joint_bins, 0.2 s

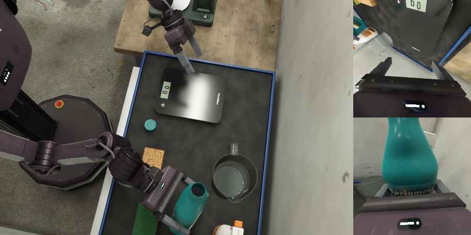R joints 33 0 -7 96 42 -49 143, 725 -307 164, 89 -37 -26, -31 -92 23, 96. L joints 119 51 -120 99 -30 7 150, 653 135 128, 58 -50 -64, 12 83 -54, 110. Torso joints 719. Camera 687 -364 1016, -6 33 -94, 98 18 0

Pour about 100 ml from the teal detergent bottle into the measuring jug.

142 134 107 109 168 136 106 200 128 128 128 128 128 128 128 255 128
